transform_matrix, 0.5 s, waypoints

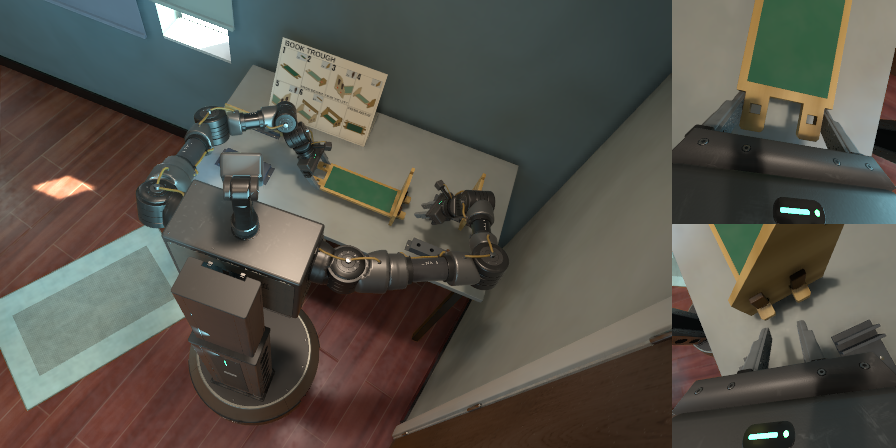R 509 -440 102, 18 55 -82, 95 -31 0, 36. L 543 -62 56, -1 -51 -86, -100 4 -1, 97. Base. Camera -431 -278 1569, 47 6 -88, 32 -94 10
right matrix: 0.252 0.951 0.177 0.509 0.776 -0.308 0.550 -0.440 0.578 -0.002 -0.816 0.102; gripper: 0.036
left matrix: -0.036 -0.999 -0.012 0.543 -0.857 0.037 -0.515 -0.062 0.515 -0.008 -0.857 0.056; gripper: 0.097
base: 0.000 0.000 0.000

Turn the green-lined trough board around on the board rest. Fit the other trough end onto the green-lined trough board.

right matrix: 0.595 0.686 0.419 0.524 0.558 -0.728 0.398 -0.483 0.578 -0.003 -0.816 0.126
left matrix: -0.059 -0.998 -0.034 0.541 -0.829 0.068 -0.555 0.131 0.556 -0.004 -0.831 0.060; gripper: 0.087
base: 0.000 0.000 0.001
